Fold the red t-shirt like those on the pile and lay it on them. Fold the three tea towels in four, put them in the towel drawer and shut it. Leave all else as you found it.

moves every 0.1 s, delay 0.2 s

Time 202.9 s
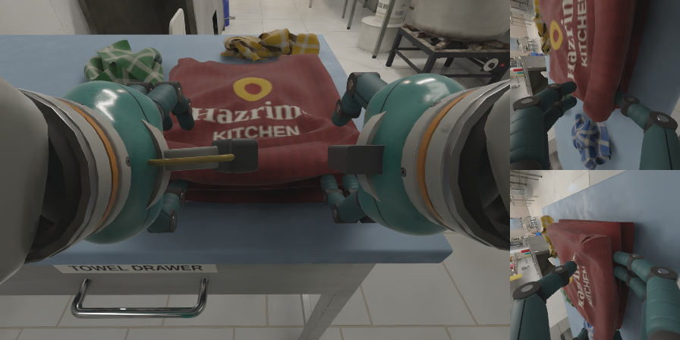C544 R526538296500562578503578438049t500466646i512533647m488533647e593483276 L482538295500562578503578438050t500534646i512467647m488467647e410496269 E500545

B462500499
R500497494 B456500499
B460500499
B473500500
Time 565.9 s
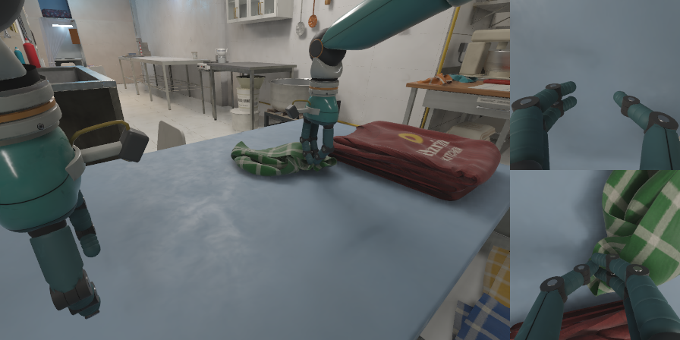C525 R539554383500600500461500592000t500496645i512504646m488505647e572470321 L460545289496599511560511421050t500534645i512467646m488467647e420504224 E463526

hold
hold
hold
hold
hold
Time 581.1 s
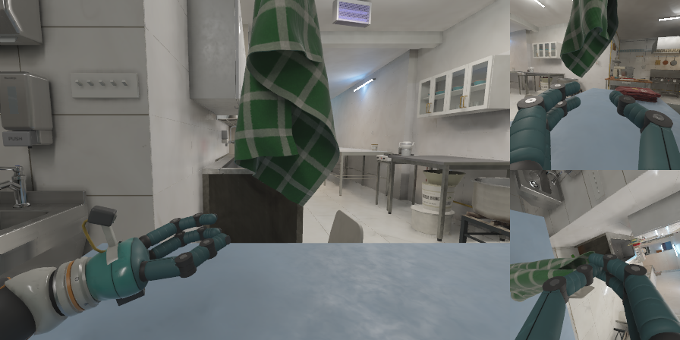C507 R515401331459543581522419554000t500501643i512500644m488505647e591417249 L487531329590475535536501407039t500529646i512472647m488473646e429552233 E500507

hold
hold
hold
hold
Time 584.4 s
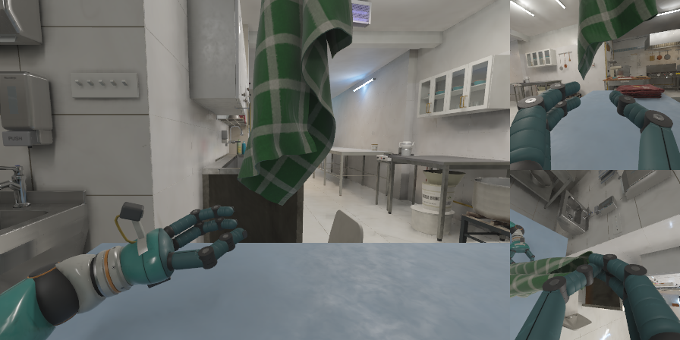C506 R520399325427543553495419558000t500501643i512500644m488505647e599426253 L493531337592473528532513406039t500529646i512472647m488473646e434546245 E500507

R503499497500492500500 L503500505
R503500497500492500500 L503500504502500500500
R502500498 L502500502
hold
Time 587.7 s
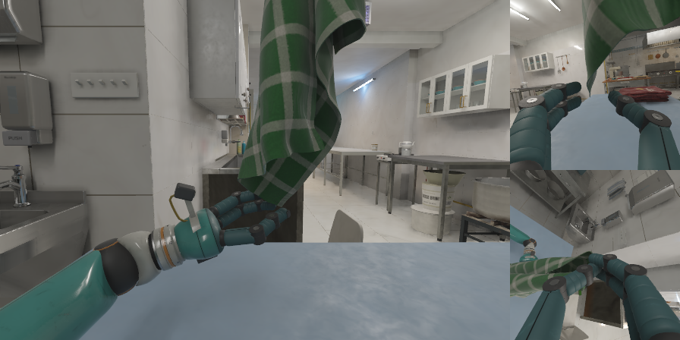C507 R522399323421543544488419557000t500501643i512500644m488505647e598427255 L509525342592472526531517407035t500526646i512474647m488474646e443541252 E500507

L510494503
L509495503t500501500
L505498501
L502499500
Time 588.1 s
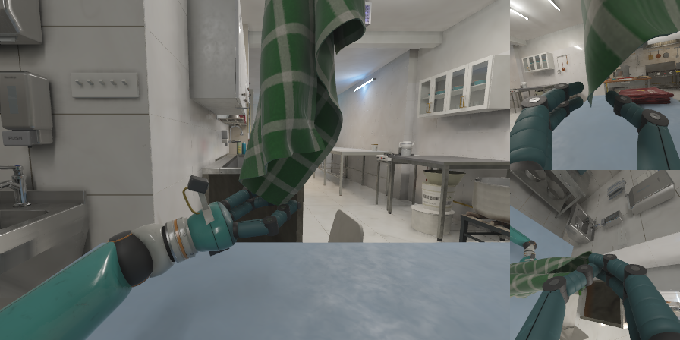C506 R522399323421543544487419557000t500501643i512500644m488505647e598427255 L514522343592472526531517407029t500523645i512477647m488476646e446539254 E500507

hold
hold
hold
L497500501t500496500i500504500m500504500
L495500501i500505500
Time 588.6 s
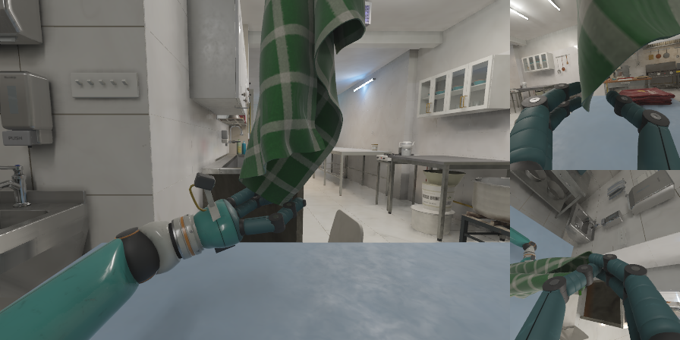C506 R522399323421543544487419557000t500501643i512500644m488505647e598427255 L515522343592472526531517407030t500524645i512477647m488477646e447539254 E500507

L496500501t500496500i500505500m500504500
Lt500496500i500505500m500504500
Lt500496500i500505500m500504500
Lt500496500i500505500m500504500
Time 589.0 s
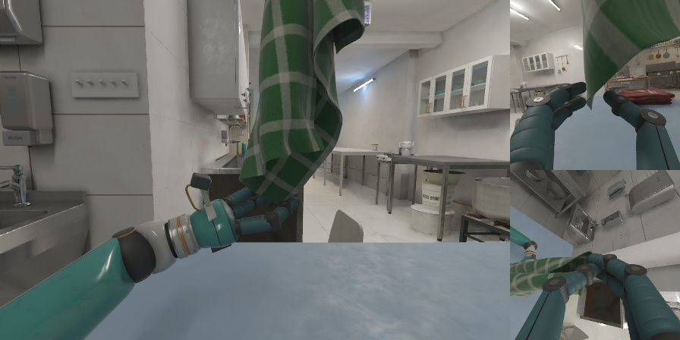C506 R522399323421543544487419557000t500501643i512500644m488505647e598427255 L514522344592472526531517407021t500520645i512482647m488481646e446539254 E500507

Lt500496500i500505500m500504500
Lt500496500i500505500m500504500
Lt500496500i500505500m500504500
Lt500496500i500505500m500504500
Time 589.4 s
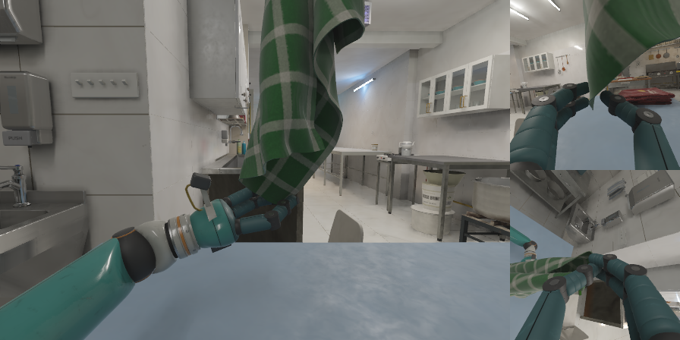C506 R522399323421543544488419557000t500501643i512500644m488505647e598427255 L514522344592472526531517407011t500515645i512487647m488485646e446539254 E500507

Lt500496500i500505500m500505500
Lt500496500i500505500m500505500
Lt500496500m500505500
Lt500496500i500506500m500505500
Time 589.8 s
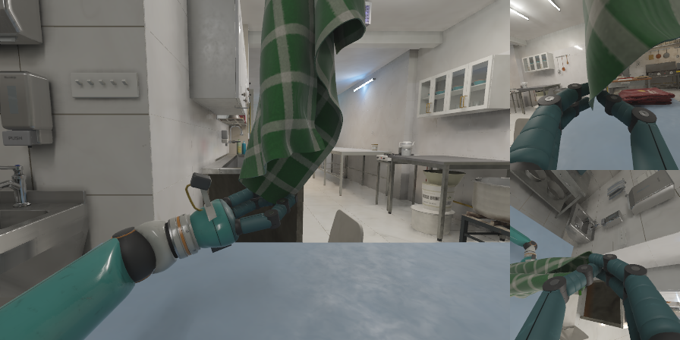C506 R522399323421543544488419557000t500501643i512500644m488505647e598427255 L514522344592472526531517407001t500510645i512493647m488490646e446539254 E500507

Lt500495500m500505500
Lt500495500m500505500
Lt500498499m500506499
Lt500488495i500511495m500510496
Lt500479488i500518490m500517491
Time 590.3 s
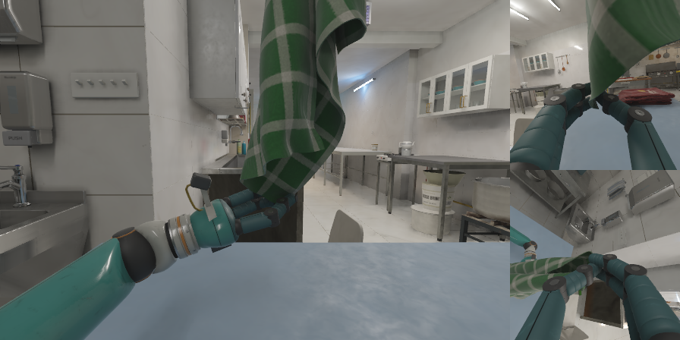C506 R522399323421543544488419557000t500501643i512500644m488505647e598427255 L514522344592472526531517407000t500508647i512496648m488494648e446539254 E500507

Lt500472483i500523487m500522488
hold
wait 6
R507507502498500502500 L491495500500499503500
R515513504496501503500 L482491499501498505500e479502496
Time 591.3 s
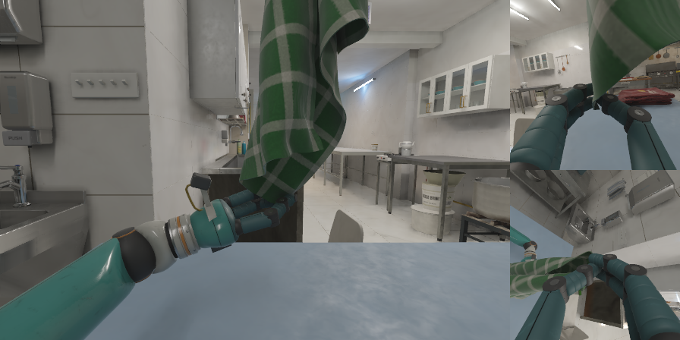C506 R522399323421543544488419557000t500501643i512500644m488505647e598427255 L514522344592472526531517407000t500507646i512499647m488495648e446539254 E500507

R518516505496501504500 L479490499501497506500
R517515503496501504500 L480490499501497506500
R516517504496501504500 L480490499501497506500
R515516504496501504500 L481489499502497506500
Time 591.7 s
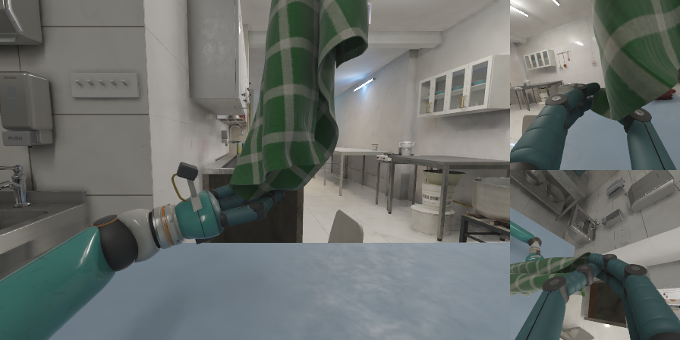C507 R527403324420542543491421560000t500501643i512500644m488505647e603431254 L507519343593477528533520408000t500507646i512499647m488495647e439540253 E500507

R515516504496501504500 L482489499502497506500
R514515504496501504500 L483489499501498505500
R513516504496501503500 L483488499501498505500
R513517504496501503500 L483488499501497506500
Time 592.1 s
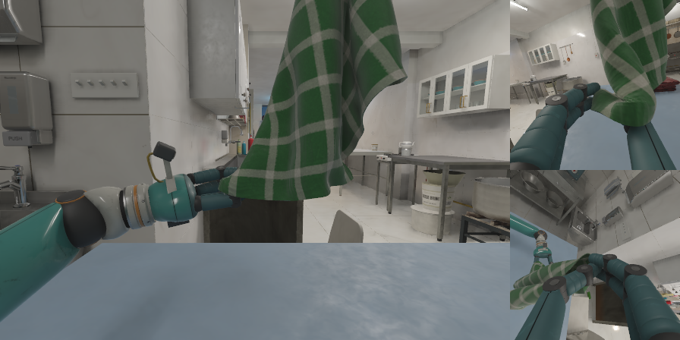C507 R534411326418539542497424566000t500501643i512500644m488505647e609438253 L499515343593486533535525410000t500507646i512499647m488495647e431540252 E500507

R512517504496501504500 L484488499501497506500
R511516504496502504500e511508494 L485488499501497506500
R511516503496502504500 L486487500502497506500
R510517503496501504500 L486487499502497506500
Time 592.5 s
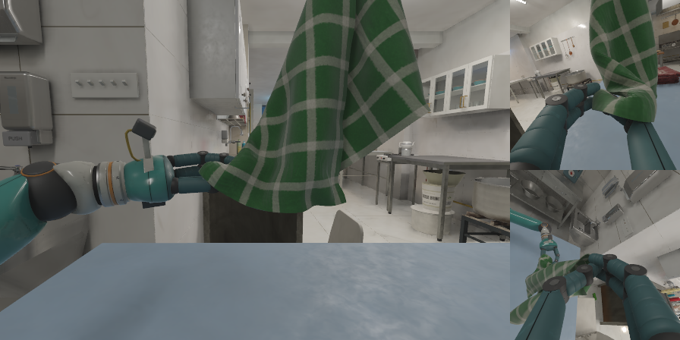C506 R539418328417537541503429570000t500501643i512500644m488505647e615443252 L492510342593493536536529412000t500507646i512499647m488495647e423538252 E500507

R509517504496501504500 L487487499501497506500
R509517504495501504500 L488487499501497505500
R509517504496501504500 L488486499501498505500
R507518504496501504500 L488486499501497506500
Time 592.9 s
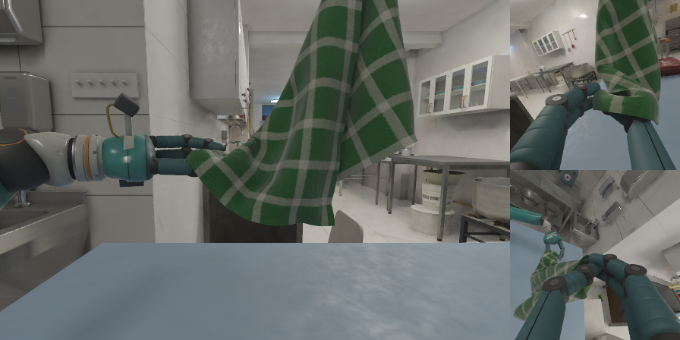C506 R544425330416535541509433574000t500501643i512500644m488505647e619447250 L486504342591501541538534414000t500507646i512499647m488495647e415535252 E500507

R507518504496501504500 L489486499502497506500
R506517503496501504500 L490487499502497506500
R506518503496501504500 L491486499501497506500
R505518504496501504500 L492485499501497506500
